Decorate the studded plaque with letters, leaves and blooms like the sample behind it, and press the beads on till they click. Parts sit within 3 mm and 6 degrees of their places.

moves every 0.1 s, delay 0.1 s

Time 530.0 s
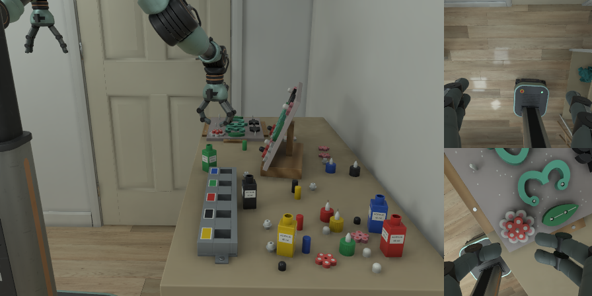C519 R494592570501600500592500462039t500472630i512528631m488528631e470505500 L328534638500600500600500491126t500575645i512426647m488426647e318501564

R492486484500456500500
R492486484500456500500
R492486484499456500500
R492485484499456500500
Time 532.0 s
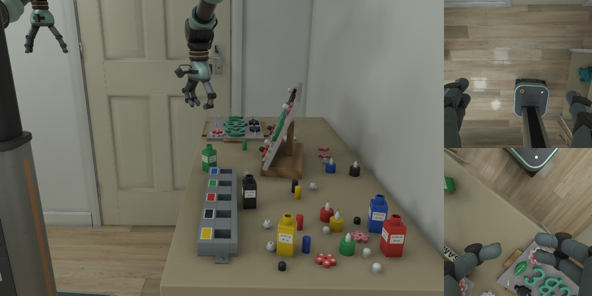C519 R483571546500600500436500577039t500472630i512528631m488528631e496465482 L328534638500600500600500491126t500575645i512426647m488426647e318501564

hold
hold
hold
B496496497
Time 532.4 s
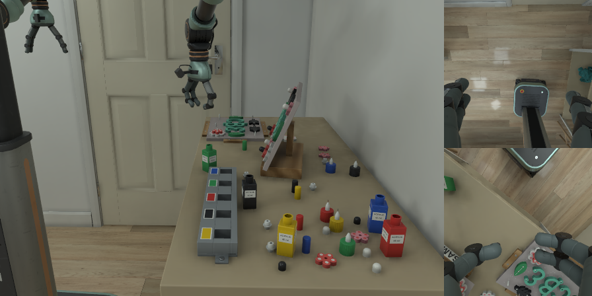C519 R483571546500600500436500577039t500472630i512528631m488528631e496466482 L328534638500600500600500491126t500575645i512426647m488426647e318501564

B489490492
B480482486
B472475481
R503499494 B463467476
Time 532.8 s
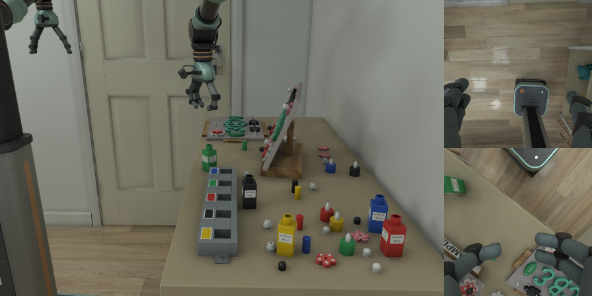C519 R488571538501600500438501579039t500472630i512528631m488528631e499466475 L335534635500600499599500488126t500575645i512426647m488426647e323501560

B458463472
B454459469
B449456466
B447454465
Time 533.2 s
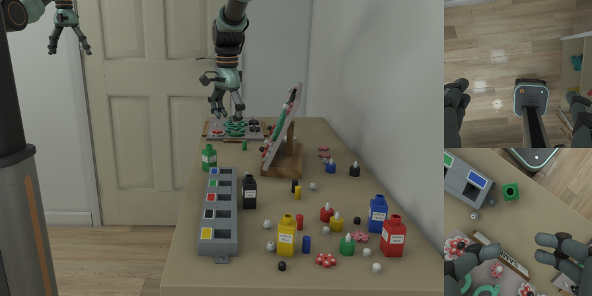C519 R506571506500600500445500584039t500472630i512528631m488528631e510465447 L362534615500600500598500480126t500575645i512426647m488426647e341501545

B446454464
B447454464
B449456465
B454460468
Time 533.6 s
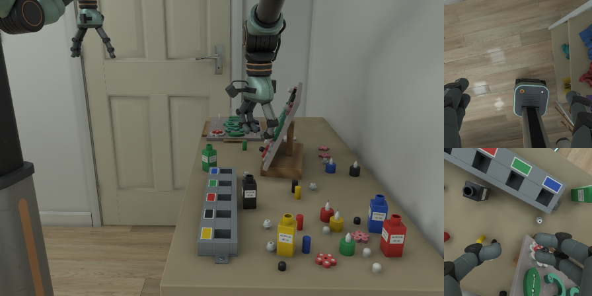C519 R524571467500600500454500589039t500472630i512528631m488528631e521465408 L391534591500600500595500470126t500575645i512426647m488426647e363501523

B459464472
B464468476
B472475480
B480482486
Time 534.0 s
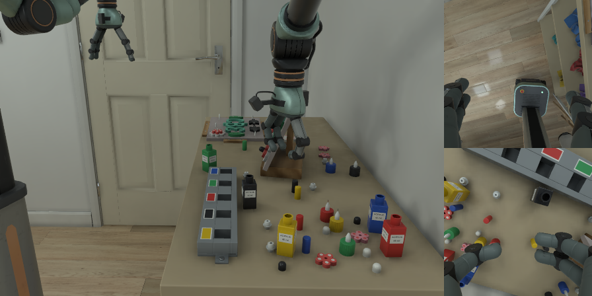C519 R534571436500600500461500592039t500472630i512528631m488528631e527466375 L412534570500600500593500463126t500575645i512426647m488426647e379501504

B489490492
hold
hold
hold
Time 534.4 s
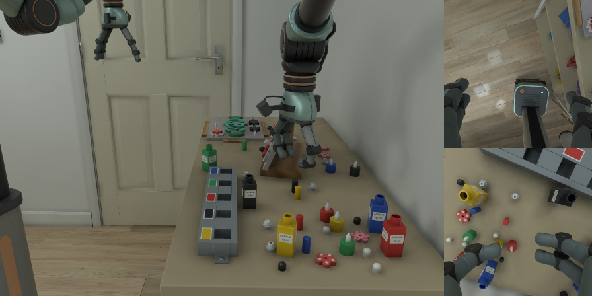C519 R536571428500600501463499593039t500472630i512528631m488528631e529466365 L417533564500600500592500461126t500575645i512426647m488426647e384501497

hold
hold
hold
hold
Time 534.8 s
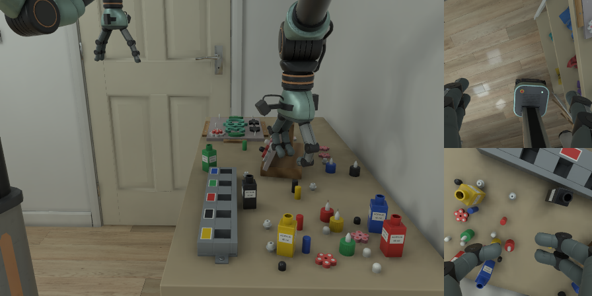C519 R536571429500600500463500593039t500472630i512528631m488528631e529465365 L416534565500600500592500461126t500575645i512426647m488426647e384501497

hold
hold
hold
R500499499500497500500t500499500
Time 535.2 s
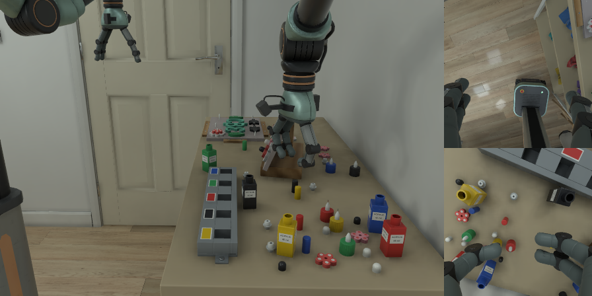C519 R536571429500600500463500593039t500472630i512528631m488528631e529466365 L417534565500600500592500461126t500575645i512426647m488426647e384501497

R502500497500493500500
R509503493500486500500
R516506490500479500500
R526511486500472499500
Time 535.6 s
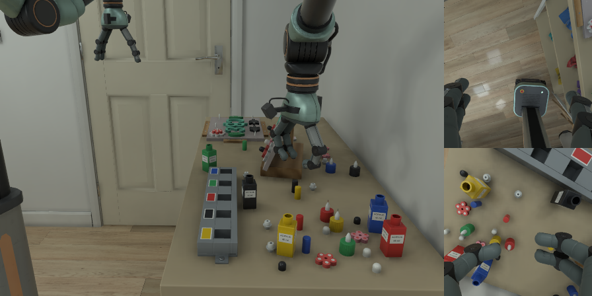C519 R539572428500600500450500587040t500471630i512528631m488528631e529465365 L417534565500600500592500461126t500575645i512426647m488426647e384501497

R532515483500467499500
R535518481500465500500
R535518480500464500500
R534519480500464499500
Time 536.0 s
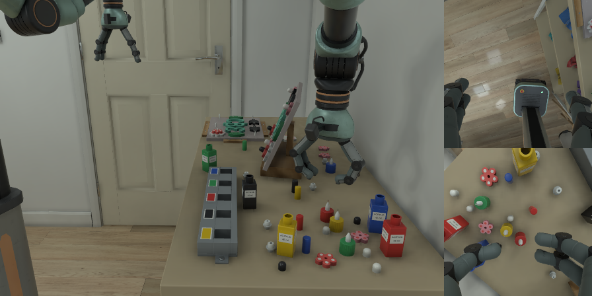C519 R552579421500600500417500555040t500471630i512528631m488528631e527469364 L417534565500600500592500461126t500575645i512426647m488426647e384501497

R531520480500464499500
R526519483500466499500
R519517487500470499500
R512512492500477499500
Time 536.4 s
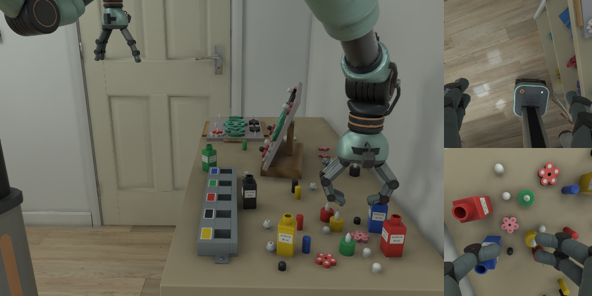C519 R566589413500600501400500506040t500471630i512528631m488528631e521482367 L417534565500600500592500461126t500575645i512426647m488426647e384501497

R506508495499485499500
R502503497499492499500
hold
hold
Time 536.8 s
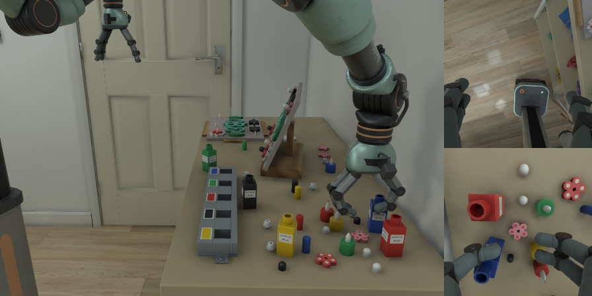C519 R567591412500600500400500491040t500471630i512528631m488528631e520485369 L417534565500600500592500461126t500575645i512426647m488426647e384501497

hold
R499503499501499500500
R498507499
R498511499
R499512500
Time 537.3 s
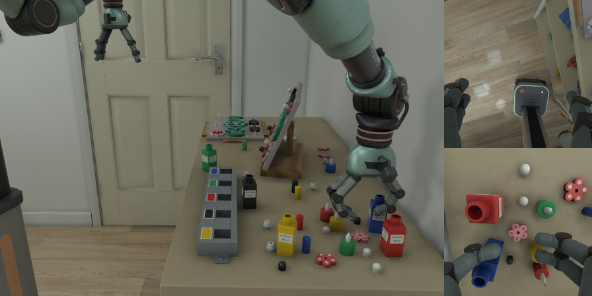C519 R567593411500600501400500491040t500471630i512528631m488528631e519486369 L417534565500600500592500461126t500575645i512426647m488426647e384501497

R499515500
R499516500
R499516499
R499513499
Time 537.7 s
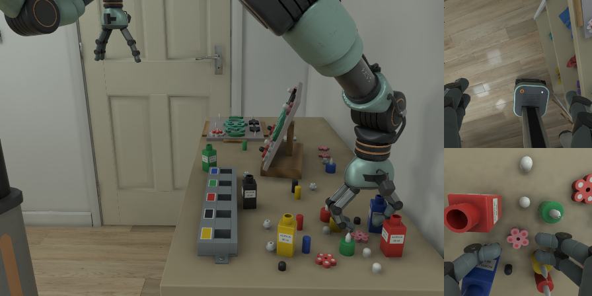C519 R567599411500600501400500491040t500471630i512528631m488528631e516492374 L417534565500600500592500461126t500575645i512426647m488426647e384501497

R498509499
R498505500
hold
R499500500
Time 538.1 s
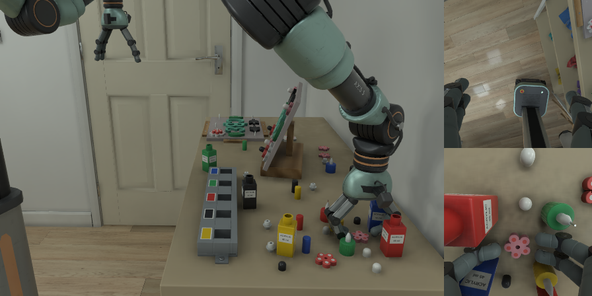C519 R567604411500600501400500491040t500471630i512528631m488528631e514496377 L417534565500600500592500461126t500575645i512426647m488426647e384501497

hold
hold
Rt500505500i500495500m500495500
hold
Rt500505500i500494500m500495500
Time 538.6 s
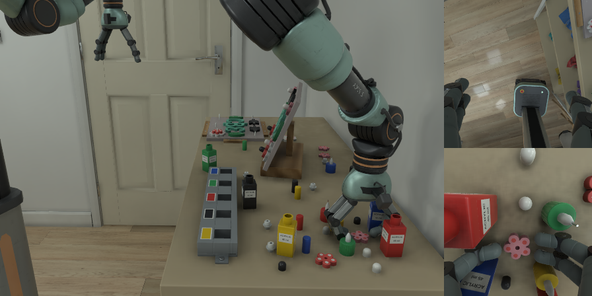C519 R567605411500600501400500491036t500473630i512526631m488526631e514496377 L417534565500600500592500461126t500575645i512426647m488426647e384501497

Rt500503500i500494500m500495500
Ri500494500m500495500
Rt500502500i500494500m500495500
Rt500498499i500499499m500499499
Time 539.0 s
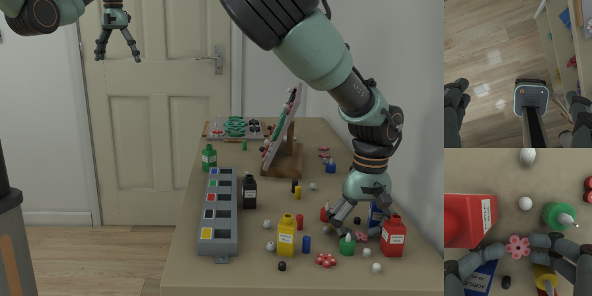C519 R567604411500600501400500491028t500476630i512520631m488521631e514496377 L417534565500600500592500461126t500575645i512426647m488426647e384501497

Rt500501499i500498499m500499499
R499499499t500503498i500498498m500498498
R500495499
R500490499t500505498i500496498m500496498
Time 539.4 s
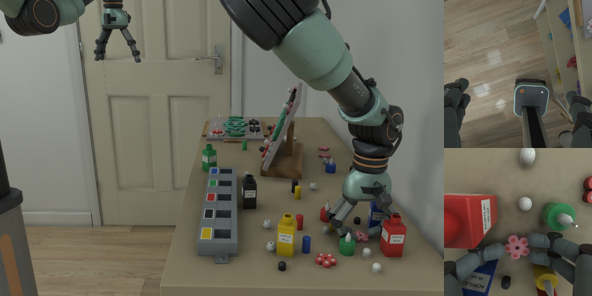C519 R567604411500600501400500491027t500475629i512519631m488520630e514496377 L417534565500600500592500461126t500575645i512426647m488426647e384501497

R499481500t500506498m500495499
R498475500i500495499
R498474499i500495498
R496477499
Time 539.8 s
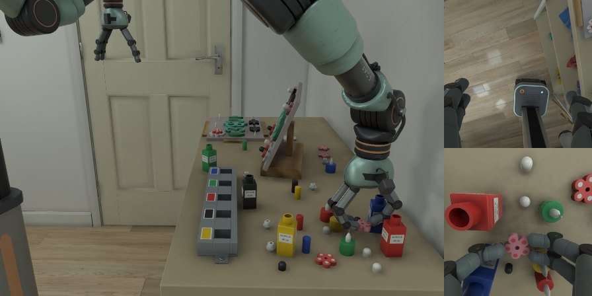C519 R567596411500600500400500491027t500476630i512519631m488520631e518489371 L417534565500600500592500461126t500575645i512426647m488426647e384501497

R490482500500499500500m500495498
R481486501500498500500
R468488501500495500500
R457487502500493500500
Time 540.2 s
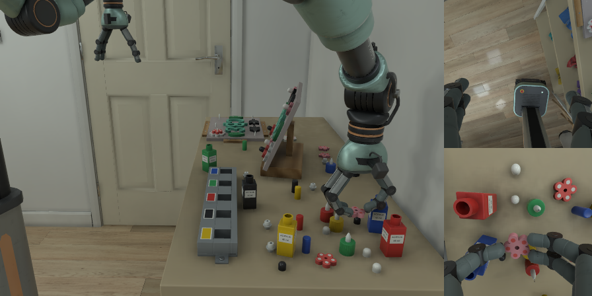C519 R562590412500600500401500489027t500475630i512519631m488520631e520482366 L417534565500600500592500461126t500575645i512426647m488426647e384501497

R447486502500491500500
R440486503500490500500
R438486503500489501500
R437486504500489501500
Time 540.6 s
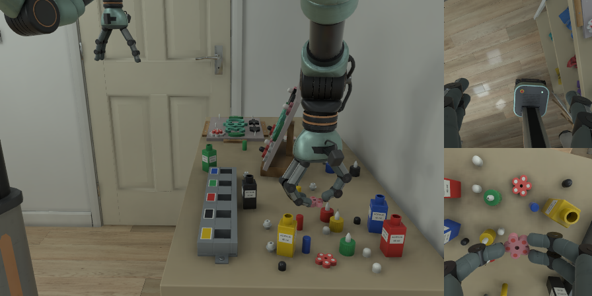C519 R540585413501600500403501475027t500475630i512519631m488520631e522471360 L417534565500600500592500461126t500575645i512426647m488426647e384501497

R439486503500489501500
R440487503500488501500
R449489502500488500500
R459490502500489500500
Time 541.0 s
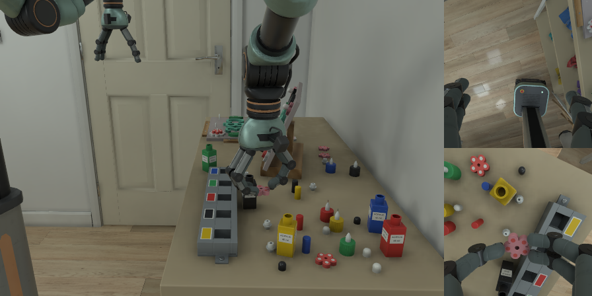C519 R516580415500600500408500460027t500475630i512519631m488520631e518470354 L417534565500600500592500461126t500575645i512426647m488426647e384501497

R471493501500491500500
R483496501500494500500
R493498501500497501500
R498499500
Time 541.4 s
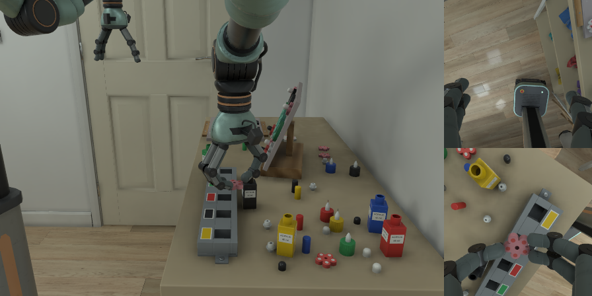C519 R505577415500600500414500449027t500475630i512519631m488520631e508475349 L416534565500600500592500461126t500575645i512426647m488426647e385501497

hold
hold
hold
hold
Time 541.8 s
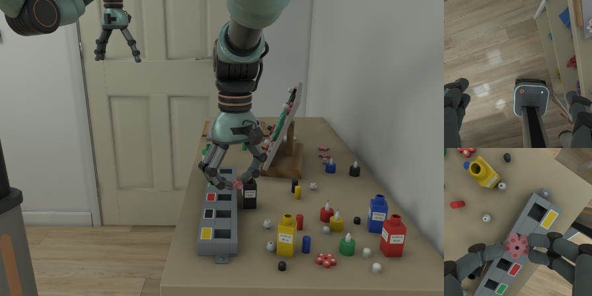C519 R506578415500600500414500449027t500475630i512519631m488520631e509475349 L417534565500600500592500461126t500575645i512426647m488426647e385501497

R498499499
R498499499
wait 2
B503500502
B512502508
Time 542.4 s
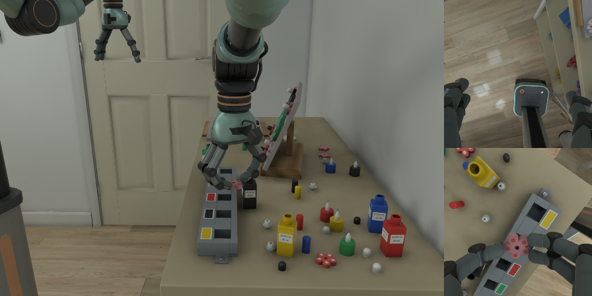C519 R505578415500600500414500449027t500475630i512519631m488520631e509475349 L417534565500600500592500461126t500575645i512426647m488426647e385501497

B526505517
R499500503 B539508526
B550510533
B557512537
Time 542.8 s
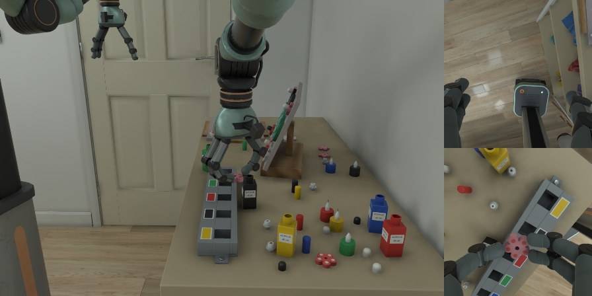C519 R507578427500600501416500446027t500475630i512519631m488520631e513475363 L412532572500600501594500465126t500575645i512426647m488426647e383501505

B560513539
B558512538
B554511536
B545509531
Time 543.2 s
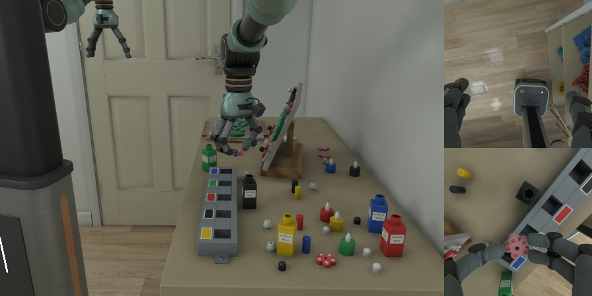C519 R509578465500600500423499437027t500475630i512519631m488520631e522476399 L399534600500600499597500475126t500575645i512426647m488426647e377501527

B534507524
Ri500496499m500494497 B522504515
B511502507
B509500506
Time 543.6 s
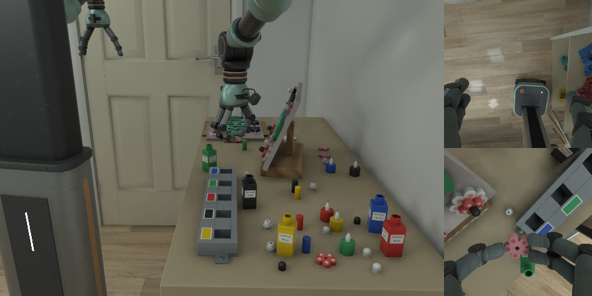C519 R508578489500600500428500431027t500475630i512518631m488520631e526475424 L388534615500600499598500483126t500575645i512426647m488426647e372501540

B518499513
B533498522
B546498530
B555499535
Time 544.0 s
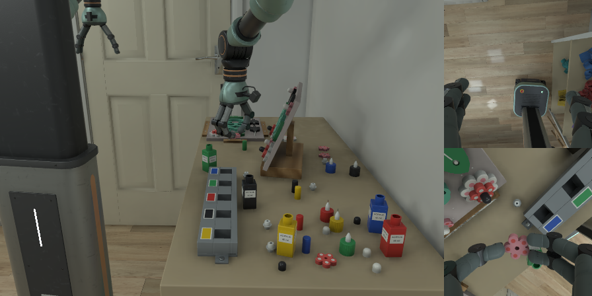C519 R509577496500600501430501429027t500475630i512518631m488520631e529475435 L384532617500600501599500486126t500575645i512426647m488426647e371501546

B561499539
B560499539
B556499538
B547499532
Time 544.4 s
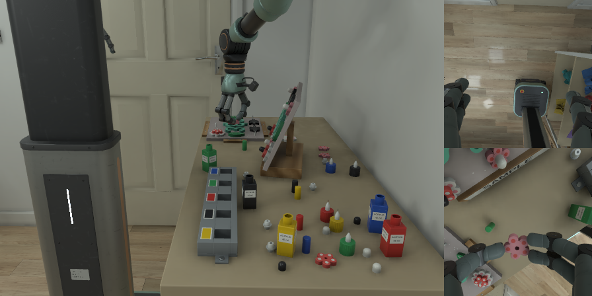C519 R509578533500600500438499422027t500475630i512518631m488519631e535476471 L372534641500600499600500497126t500575645i512426647m488426647e367501565

B537499526
B525499517
B511500508
hold
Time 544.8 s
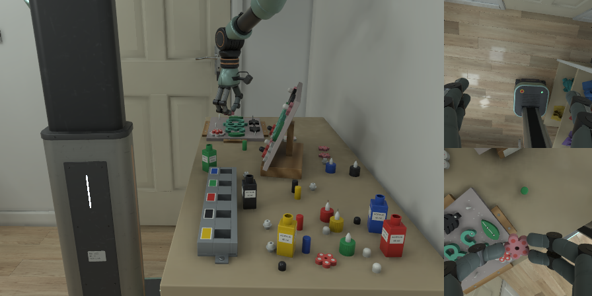C519 R506578556500600500444500417027t500475630i512518631m488519631e538475497 L361534653500600499600500504126t500575645i512426647m488426647e362501577

hold
hold
hold
hold
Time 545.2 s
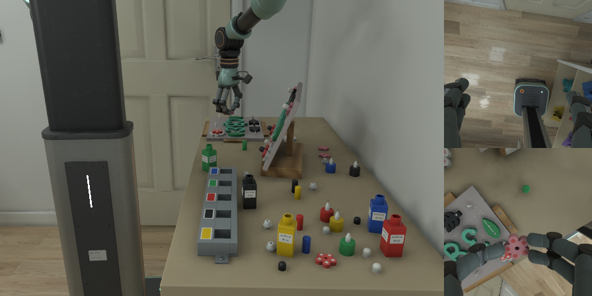C519 R506578555500600500445500417027t500475630i512518631m488519631e538475498 L361533652500600500600500505126t500575645i512426647m488426647e362501577

hold
hold
hold
hold
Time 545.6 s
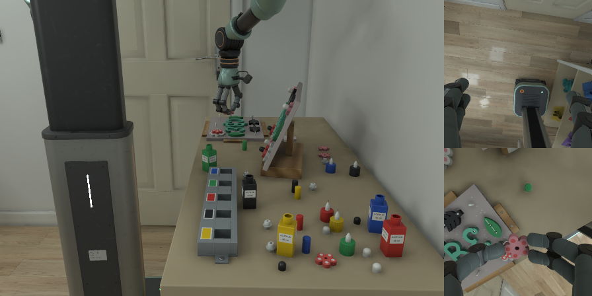C519 R506578557500600500444500417027t500475630i512518631m488519631e538476498 L361534653500600499600500505126t500575645i512426647m488426647e362501578

hold
R503501502500501500500
R509503506501503500500
R518508512501505500500
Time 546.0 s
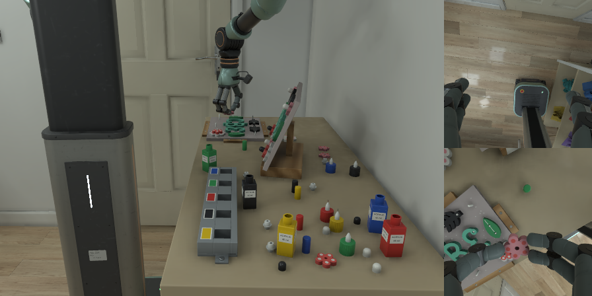C519 R507578557500600500444500417027t500475630i512518631m488519631e538475498 L361534653500600500600500505126t500575645i512426647m488426647e362501578

R527513515501506501500
R535520520502507501500
R540524521502507501500
R535526518
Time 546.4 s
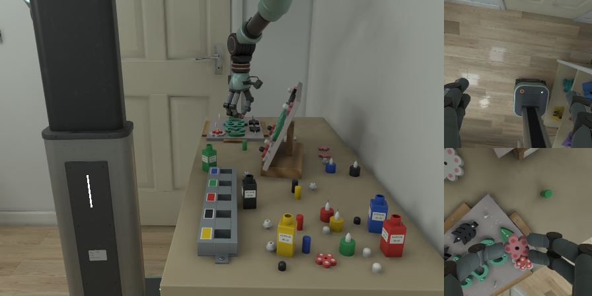C519 R517584563499600502438500422027t500475630i512518631m488519631e540476503 L361534653500600500600500505126t500575645i512426647m488426647e362501578

R526524513501502500500
R514519507
R505513502
R500507499
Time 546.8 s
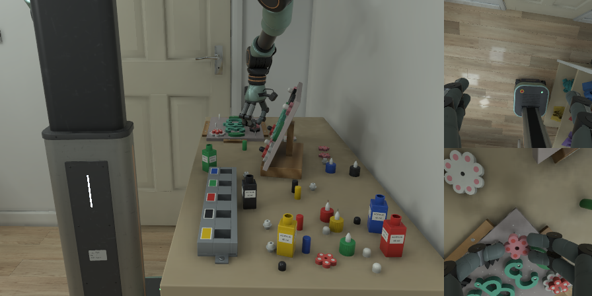C519 R529594569498600503434500425027t500475630i512518631m488519631e535486506 L361534653500600500600500505126t500575645i512426647m488426647e362501578

hold
hold
hold
hold
R499498500
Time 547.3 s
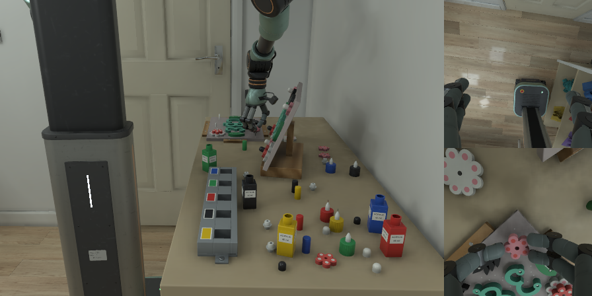C519 R529596569498600503434501425027t500475630i512518631m488519631e533488505 L361534653500600500600500505126t500575645i512426647m488426647e362501578

hold
R499498500
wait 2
R501500500
R501501500499501500500
